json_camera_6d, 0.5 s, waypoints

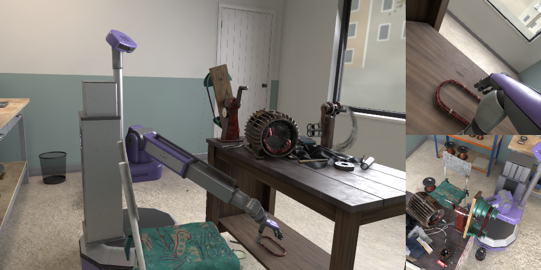R 329 522 1512, 0 98 22, 91 -9 40, 93, tips 15 -11 122, 21 104 119, 4 106 123, -12 106 120, -29 102 98. Camera 1130, 3 -98 -19
{"arm": {"position": [0.329, 0.522, 1.512], "rotation": [-0.414, -0.197, 0.889, 0.910, -0.093, 0.403], "gripper": 0.093, "thumb": [0.015, -0.011, 0.122], "index": [0.021, 0.104, 0.119], "middle": [0.004, 0.106, 0.123], "ring": [-0.012, 0.106, 0.120], "little": [-0.029, 0.102, 0.098]}}

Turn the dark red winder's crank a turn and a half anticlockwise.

{"arm": {"position": [0.210, 0.381, 1.441], "rotation": [-0.369, -0.253, 0.894, 0.903, -0.327, 0.280], "gripper": 0.093, "thumb": [0.015, -0.011, 0.122], "index": [0.021, 0.104, 0.119], "middle": [0.004, 0.106, 0.123], "ring": [-0.012, 0.106, 0.120], "little": [-0.028, 0.102, 0.098]}}
